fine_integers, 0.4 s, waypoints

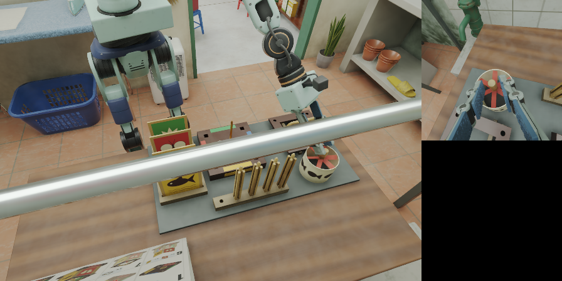R 730 345 924, 64 24 -73, 35 -94 0, 31. Camera 978 -85 1434, -58 26 -77, 42 91 -1
73003,34482,92439,-27597,-4945,-10888,3101

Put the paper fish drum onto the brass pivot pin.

73656,34754,90705,-27591,-4950,-10904,3101
